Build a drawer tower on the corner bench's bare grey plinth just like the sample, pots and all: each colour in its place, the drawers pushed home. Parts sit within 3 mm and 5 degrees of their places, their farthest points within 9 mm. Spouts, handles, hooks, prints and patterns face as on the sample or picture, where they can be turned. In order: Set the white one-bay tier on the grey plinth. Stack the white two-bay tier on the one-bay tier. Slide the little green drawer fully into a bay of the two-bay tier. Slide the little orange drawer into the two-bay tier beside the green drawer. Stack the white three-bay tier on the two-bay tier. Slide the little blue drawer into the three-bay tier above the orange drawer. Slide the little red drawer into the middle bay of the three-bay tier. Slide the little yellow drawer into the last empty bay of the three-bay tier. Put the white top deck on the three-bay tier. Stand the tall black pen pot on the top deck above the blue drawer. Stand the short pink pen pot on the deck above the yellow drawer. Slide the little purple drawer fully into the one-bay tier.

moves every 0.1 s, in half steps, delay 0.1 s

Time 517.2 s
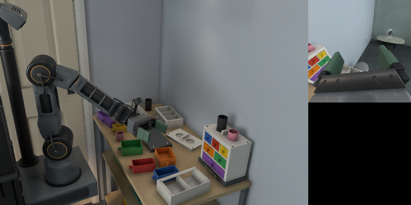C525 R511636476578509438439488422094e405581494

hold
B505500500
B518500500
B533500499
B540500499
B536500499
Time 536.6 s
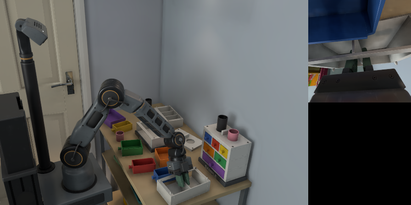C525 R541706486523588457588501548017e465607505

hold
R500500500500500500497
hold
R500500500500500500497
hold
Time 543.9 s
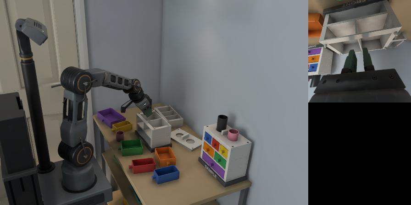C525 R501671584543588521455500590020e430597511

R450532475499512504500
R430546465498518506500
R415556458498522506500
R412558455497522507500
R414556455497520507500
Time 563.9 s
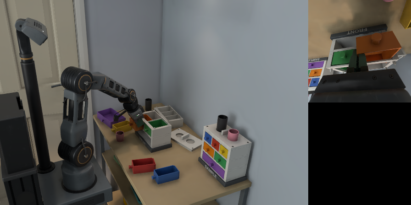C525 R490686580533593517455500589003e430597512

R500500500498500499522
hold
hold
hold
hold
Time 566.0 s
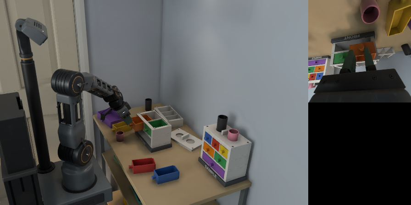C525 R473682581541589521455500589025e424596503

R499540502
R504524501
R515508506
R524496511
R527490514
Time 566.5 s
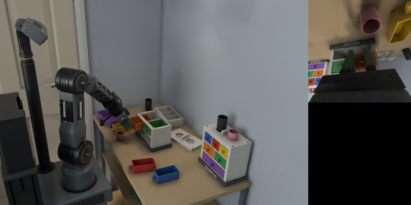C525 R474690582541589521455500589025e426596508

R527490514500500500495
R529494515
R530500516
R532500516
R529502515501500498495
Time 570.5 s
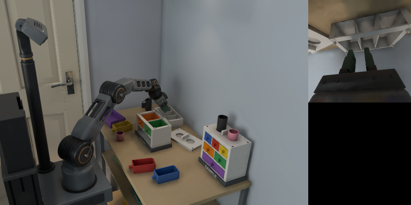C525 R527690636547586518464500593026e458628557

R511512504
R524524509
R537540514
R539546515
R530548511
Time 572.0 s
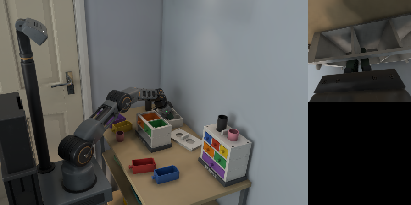C525 R535706639547586518464500593009e464642562

R500500500500500500497
hold
R500498500500500500497
R500486500
R500468500
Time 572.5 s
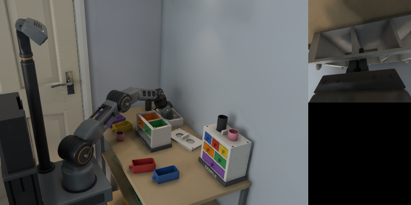C525 R535706639547586518464500593004e464642562

R500440500500500500505
R499420497
R497404490
R492400480
R486402463502498501500
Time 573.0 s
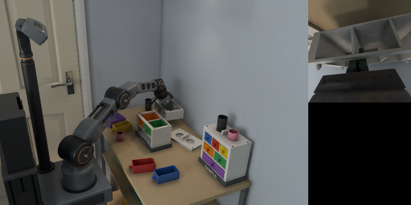C525 R535688638547586518464500593004e463637560

R479412447
R473428430500496500500
R468444420
R465456410500496500500
R464464408500496500500
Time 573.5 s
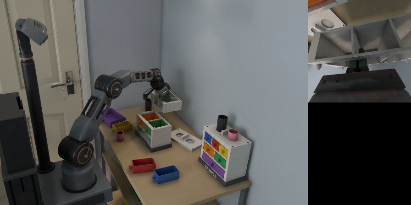C525 R528669621547586520462500592004e455617546

R463470405499496502500
R463472405499496502500
R463474405500496500500
R463476405500496500500
R465482410497496501500
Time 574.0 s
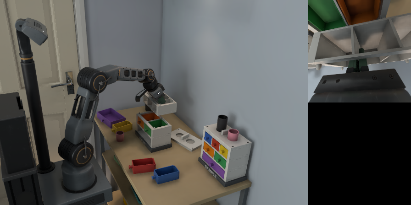C525 R518661597546586522458499591004e442602525

R469492418497496501500
R479510443
R487524465
R496534488
R499532497
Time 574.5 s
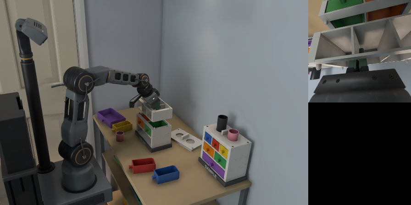C525 R512662582545586522456500590004e432597512

R500520500
R500508500500498500500
hold
hold
R498508499
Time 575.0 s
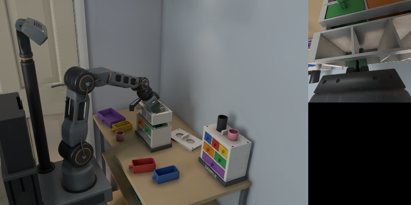C525 R512666581545586523455500589004e433597512

R498516499
R498520499
R500518500
R500514500
R500514500
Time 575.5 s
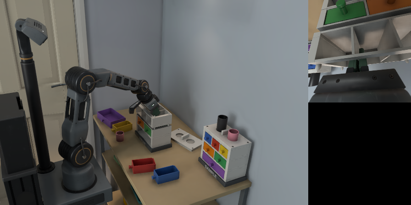C525 R512670581545586523455500589004e434597513

R498514499
R498514499
R498510499500500500500
hold
hold
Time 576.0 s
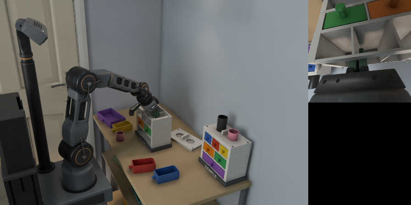C525 R512673581545586523455500589004e434598514

R500504500500500500516
hold
hold
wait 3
R500496500
R500486500
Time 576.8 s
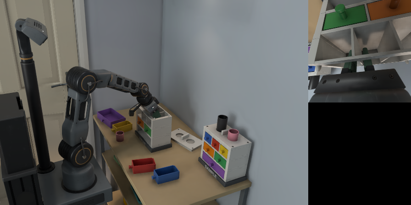C525 R512673581545586523455500589020e434598514

R498474499
R497456497
R493444495
R478444490
R464454482
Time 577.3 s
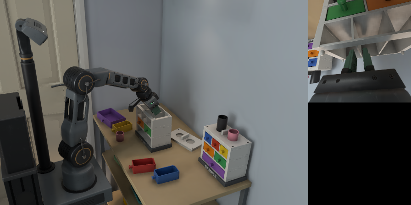C525 R511665581545586523455500589020e432597511

R463466480
R474478484
R488490493
hold
hold
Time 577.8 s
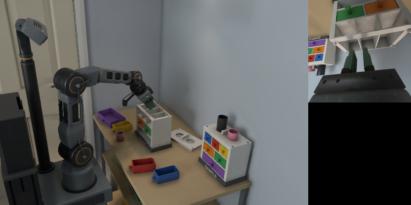C525 R504657577546586523455500589020e425596504

R500500500
R499500497500500500504
R496504488
R493510472500502500500
R490520447
R487528427499502502500
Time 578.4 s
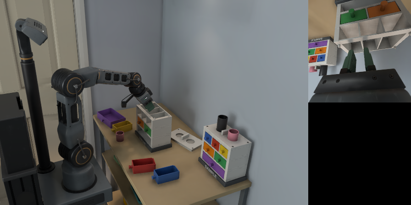C525 R503658573546586523455500590024e424596503

R483532413499502502500
R482534406499504502500
R481536401499504502500
R483538402497504503500
R490540402
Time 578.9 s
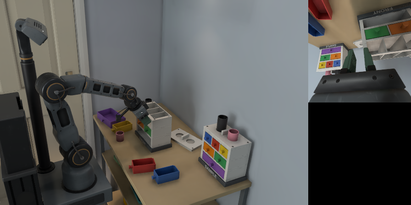C525 R498667550545587522458499591024e411598493

R498540403499504502500
R508542403499504502500
R519542404
R530544409497504503500
R540544410
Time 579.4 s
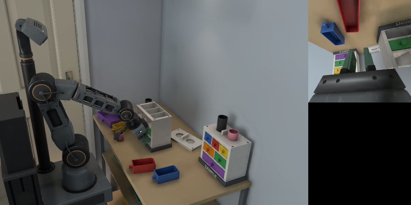C525 R500678525544587520460499592024e402600497

R549544416497504503500
R554544418
R552542423499502502500
R549538431499502502500
R537528447
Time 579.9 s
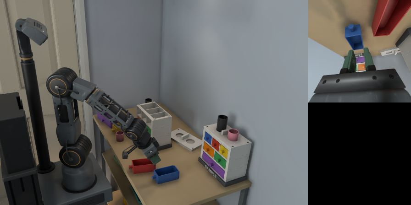C525 R511689504542589519462499593024e419596503

R526518465498502499500
R513508483
R506504496
hold
hold
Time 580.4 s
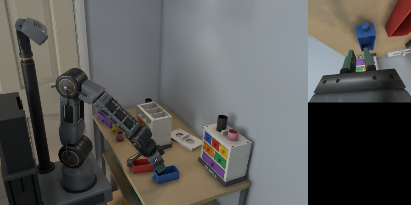C525 R516692498543589517463500593024e428596502

R507508503
R515520506
R521532508
R521540508
R512540507
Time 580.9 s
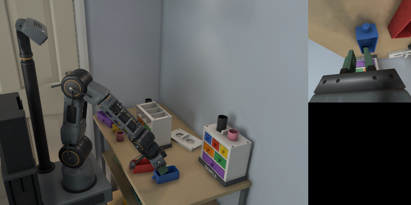C525 R519697499542589517463500593024e433597501

R506538502500500500495
R502532501
R500528500
R500516500
R500504500500500500495
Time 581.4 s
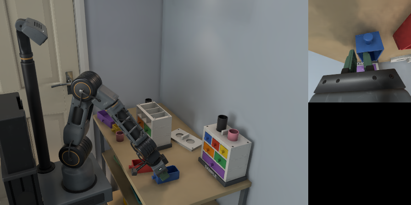C525 R520706500542589517463500593019e442598500

R500500500
R500500500500500500496
hold
R500498500500500500497
hold
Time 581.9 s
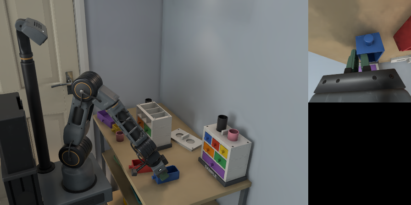C525 R520706500542589517463500593006e443598500

R500500500500500500497
hold
R500498500
R500484500
R499466502
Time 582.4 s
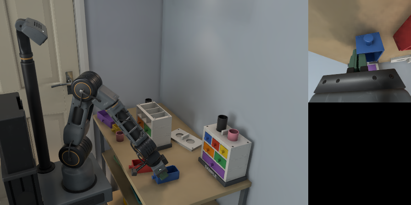C525 R520705500542589517463500593002e443598500

R493446514500500500505
R483430530
R474420548500498500500
R468416558
R465416566502496501500
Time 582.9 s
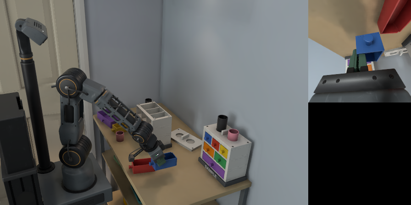C525 R516689507542589517462500593002e428596503

R462414567
R462414567
R464414568500498500500
R463416570
R461418571502496501500
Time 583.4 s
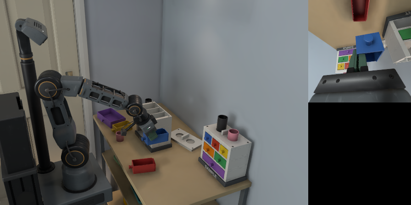C525 R507667524542589518461501592002e407598500

R458424574
R454432579502496501500
R449446586
R442462592502496501500
R437486594
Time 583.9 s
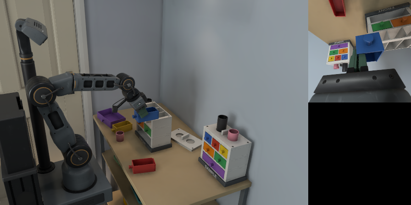C525 R495650544542589518459501591002e402601490

R435506595502496501500
R433520594
R433526593502496501500
R435538589501494503500
R440550582
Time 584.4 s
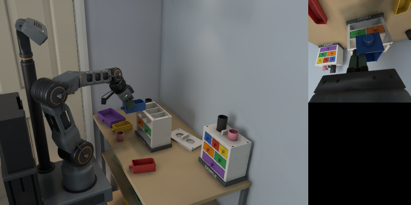C525 R479652567543588520457500590002e412599485

R456566560
R474576535
R488568515499498502500
R493550506
R497528501
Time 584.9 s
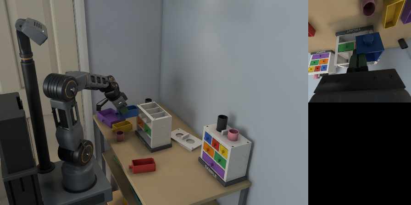C525 R471668578541589520455500589002e420597492

hold
hold
hold
R509500503
R517502506
R522502510
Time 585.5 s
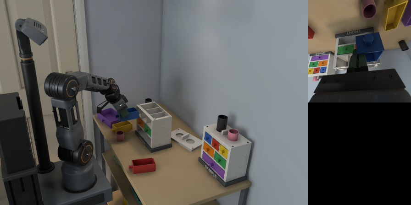C525 R472670579541589520455500589002e421597494

R521502512
R523502513
R526502512
R529500515
R532500516
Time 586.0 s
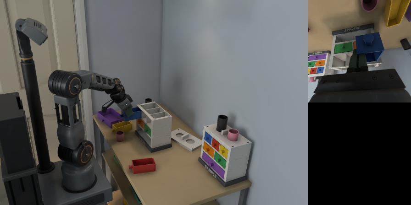C525 R478671582541589520455500589002e422596499

R532502516
R532502516
R530500516
R525500514
R516500508
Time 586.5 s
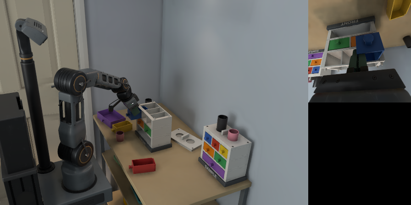C525 R485671586541589520455500589002e426596506

R506500502
hold
hold
R500500500500500500522
hold
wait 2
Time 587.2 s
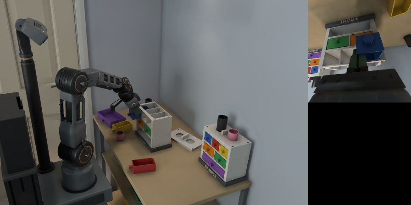C525 R487671586541589521455500589002e427596507

hold
hold
hold
hold
R498492499
R495478496
